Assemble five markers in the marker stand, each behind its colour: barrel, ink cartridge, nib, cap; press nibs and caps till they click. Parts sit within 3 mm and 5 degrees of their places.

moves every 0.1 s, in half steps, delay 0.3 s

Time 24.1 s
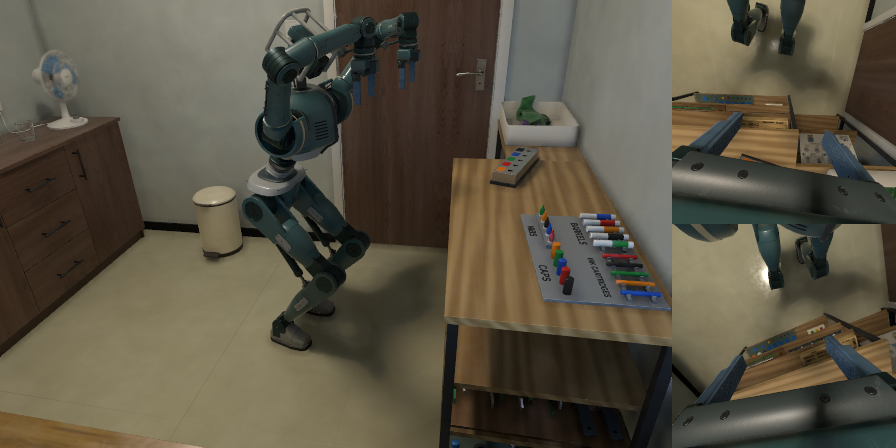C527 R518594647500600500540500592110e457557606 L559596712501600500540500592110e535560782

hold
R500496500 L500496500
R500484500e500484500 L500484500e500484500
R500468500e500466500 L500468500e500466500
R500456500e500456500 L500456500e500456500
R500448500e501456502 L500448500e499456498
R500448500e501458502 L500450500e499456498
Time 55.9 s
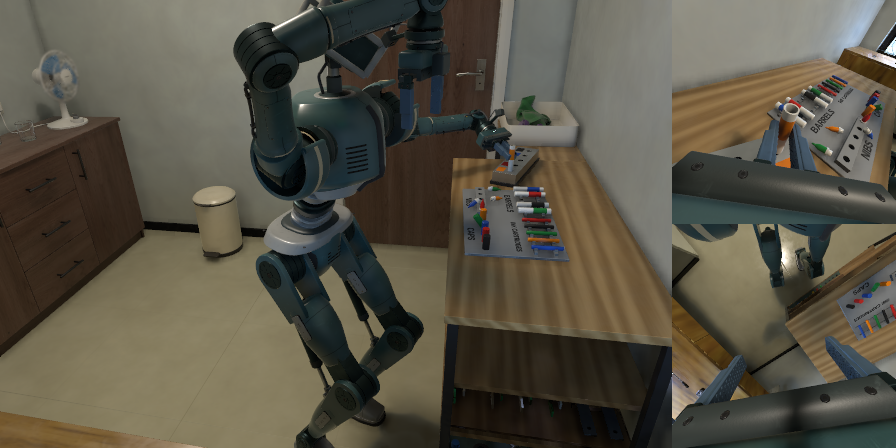C527 R538566481500600500557500582110e471529452 L643646647539538416409501458016e552622662

L500514498
hold
L500516500
hold
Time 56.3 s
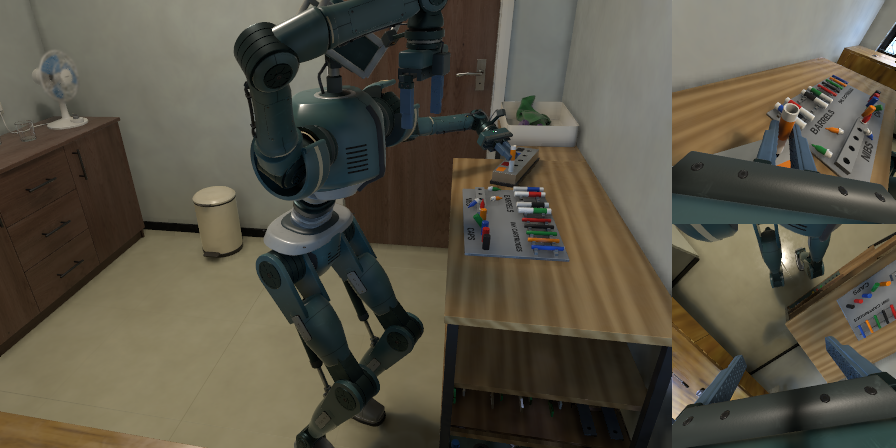C527 R538566481500600500557500582110e471529452 L643646646539538416409501458016e552622662

hold
L500508502
L501500502
L502498507501500502500
L503500511
L502508507
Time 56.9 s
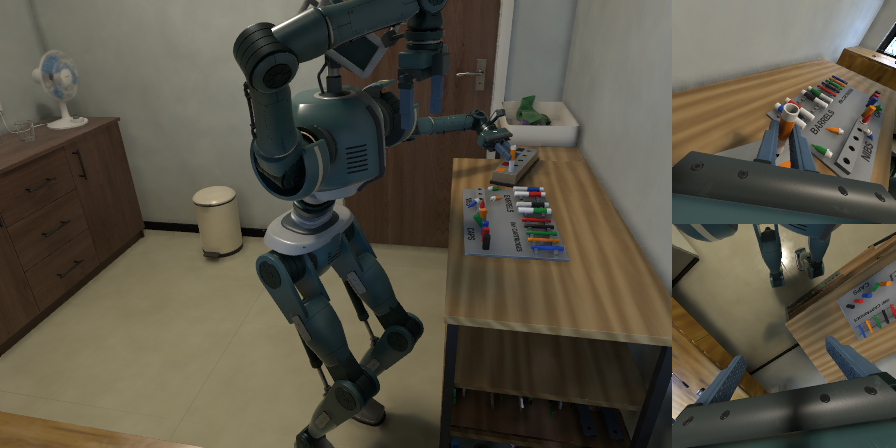C527 R538566480500600500557500582110e471529452 L643646646539538416409501458016e553622662

L501514502
L500512500
L500512500
hold
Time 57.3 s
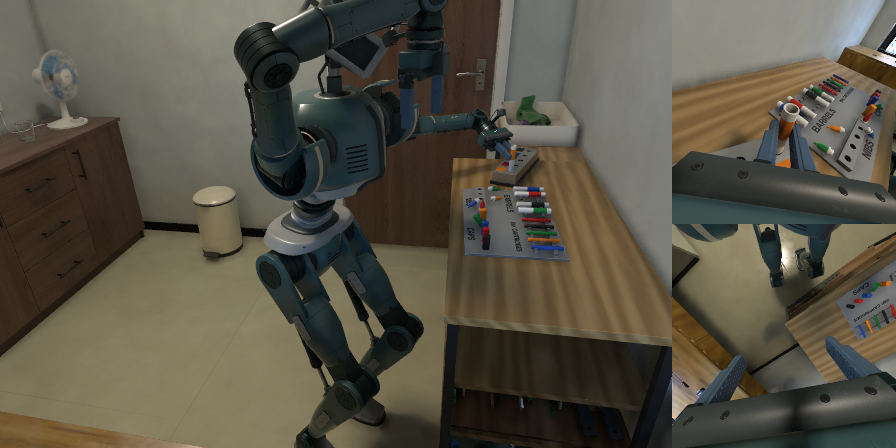C527 R538566481500600500557500582110e471529452 L644647648539538416409501459016e554621662

hold
hold
hold
hold
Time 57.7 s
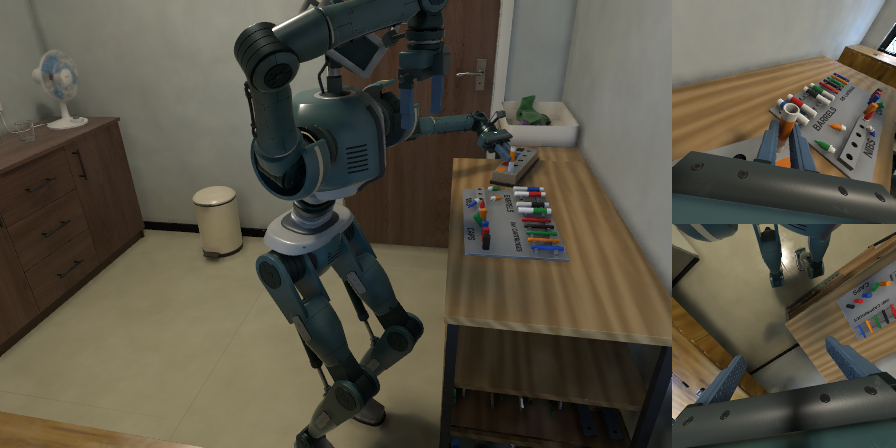C527 R538566481500600500557500582110e471529452 L644648648538539416409500458016e554621662

L498498500
hold
hold
L500500500
hold
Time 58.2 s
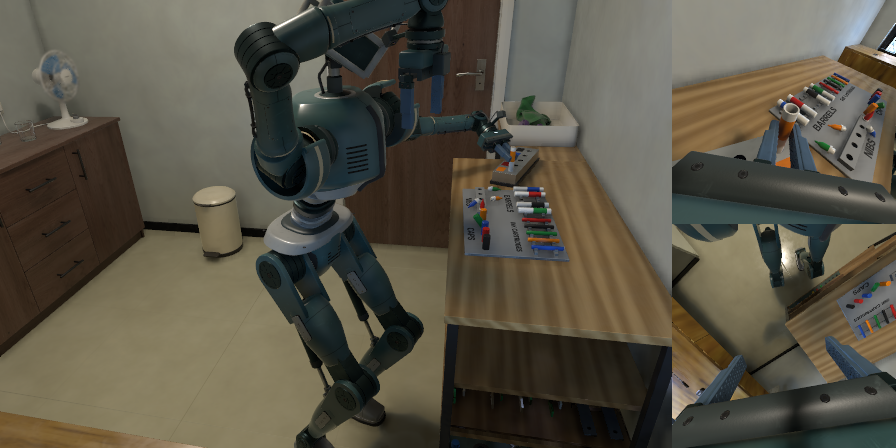C527 R538566481500600500557500582110e471529452 L644648648539539416409500458016e554621662

L500508500
L500522498
L500532500e506516491
L498534500
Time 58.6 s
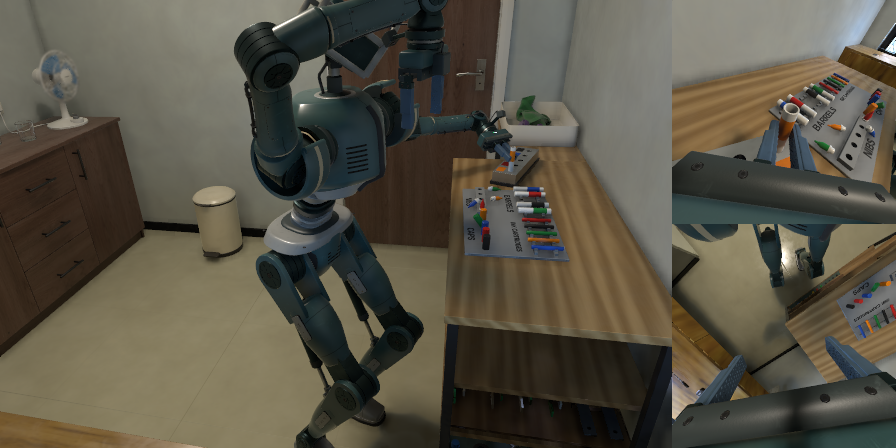C527 R538566481500600500557500582110e471529452 L644648648538539416409500458016e554621662

L500526500
L500514500
hold
hold
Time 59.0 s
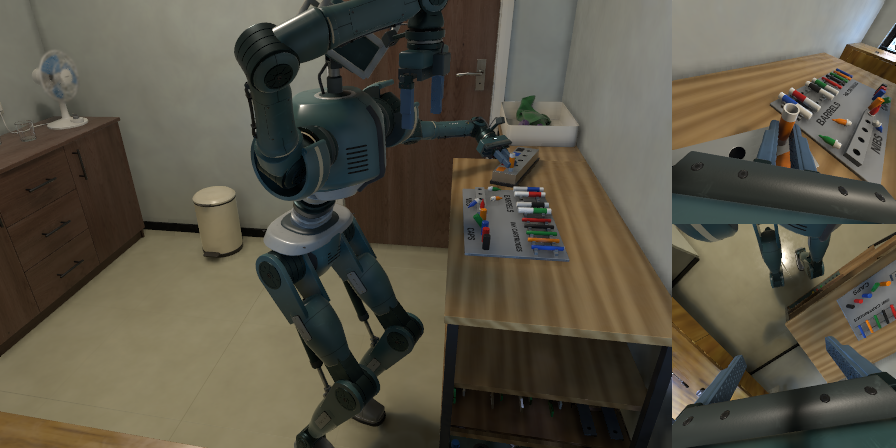C527 R538566481500600500557500582110e471530452 L644654648539538416409501458016e555624661

L500504500500500500513
hold
hold
hold
L499496504
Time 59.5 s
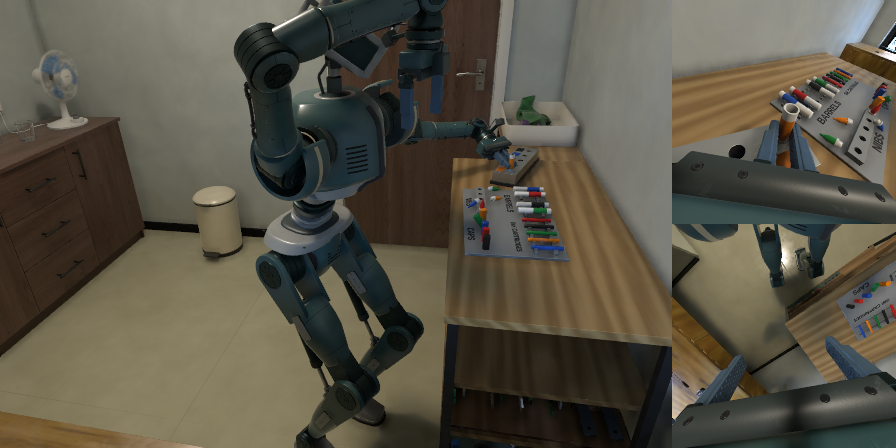C527 R538566481500600500557500582110e471529452 L644655648539538416409501459017e555624660

L487482526
L479464542
L482434516
L491412471502500500500
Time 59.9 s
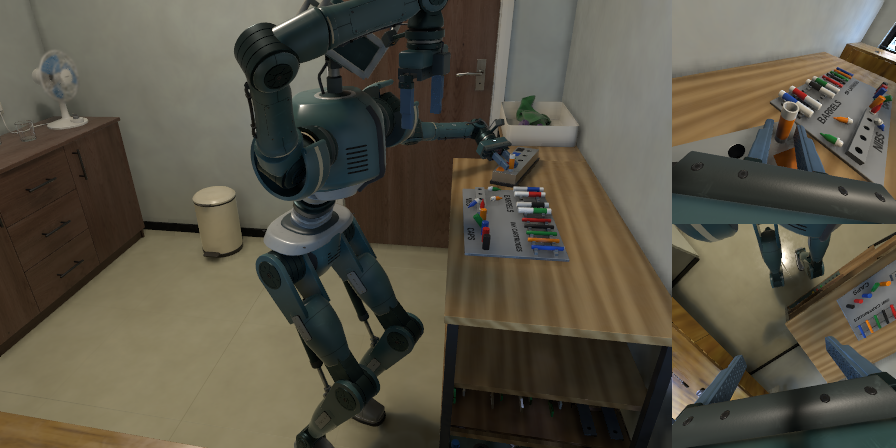C527 R538566481500600500557500582110e471529452 L643655648539538416409501458029e555624660

L498418432507496504500e453494515
L505438411517490508500e454494511
L509468397527480515500e464482514
L509494387536474521500e479460518
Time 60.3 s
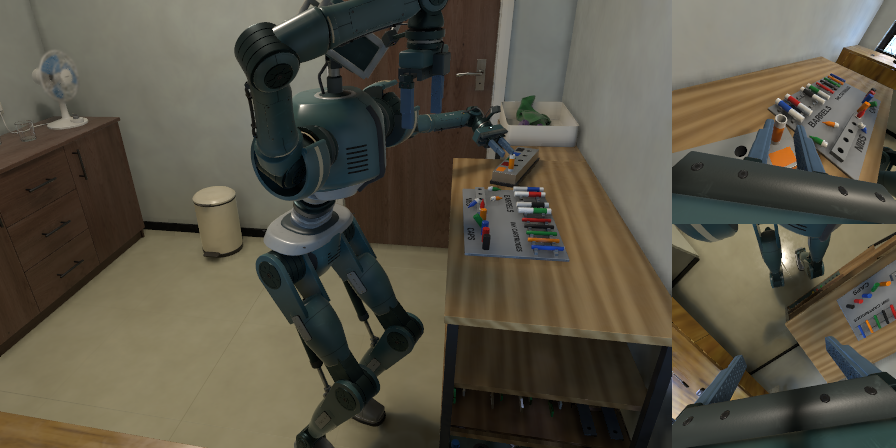C527 R538566481500600500557500582110e471529452 L640642650539539416409501458029e550620664

L509506381541472527500e508440518
L507510380540472530500e549426512
L505508380537470532500e583424498
L504508382537470534500e615430477
